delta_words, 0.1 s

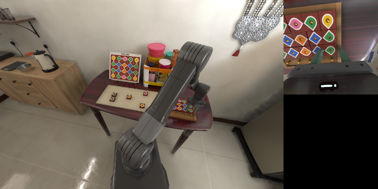R 409 688 502, 0 100 0, 98 0 -22, 54. Base. Camera 733, 0 71 70, 100 0 0

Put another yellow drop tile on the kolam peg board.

R left 1 up 8 away 1 tipaway 0 B500500500
